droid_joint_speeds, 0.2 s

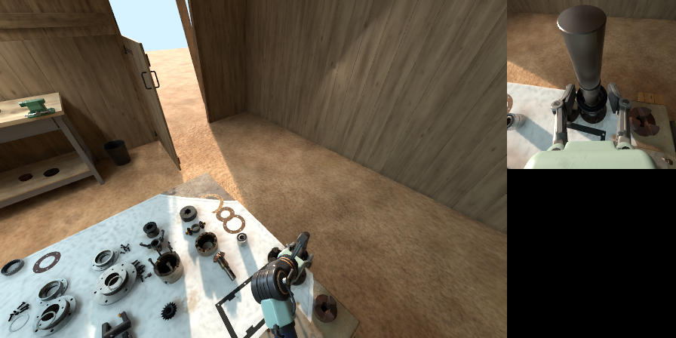R joints 38 11 105 -45 -82 -129, 291 -428 927, -8 -82 -57, -99 10 0, 54. Torso joints 262. Base. Camera 247 -71 1556, 43 -64 -63, -83 -56 0

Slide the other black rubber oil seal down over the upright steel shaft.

[0.01, -0.04, -0.12, -0.01, 0.12, 0.11, 0.46, 0.000, 0.000, 0.000, 0.00]
